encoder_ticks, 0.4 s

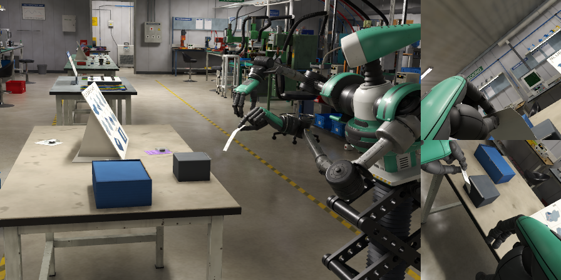R joints 76 97 -41 125 102 -68 4, 446 -311 189, 1 0 -100, 89 46 1, 45, tips 15 17 124, 24 77 126, 6 77 125, -10 40 66, -21 39 60. L joints 60 6 -75 113 -49 -88 68, 525 -107 174, 89 -1 -46, -46 1 -89, 0, tips 14 -43 123, 17 -52 125, 6 -45 63, -10 -41 57, -22 -42 51. Torso joints 156. Base. Camera 1071 1588 494, -24 -95 -20, -97 24 3
2908,3149,1582,3469,3213,1278,2094,45,15,17,124,24,77,126,6,77,125,-10,40,66,-21,39,60,2734,2115,1195,3329,1493,1041,2819,0,14,-43,123,17,-52,125,6,-45,63,-10,-41,57,-22,-42,51,156,0,0,2048

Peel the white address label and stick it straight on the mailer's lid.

2908,3149,1582,3469,3212,1278,2095,46,15,17,124,24,77,126,6,78,125,-10,40,65,-21,39,60,2741,2091,1198,3387,1493,987,2754,0,17,-54,119,18,-40,120,6,-45,63,-10,-42,56,-21,-42,51,156,0,0,2048
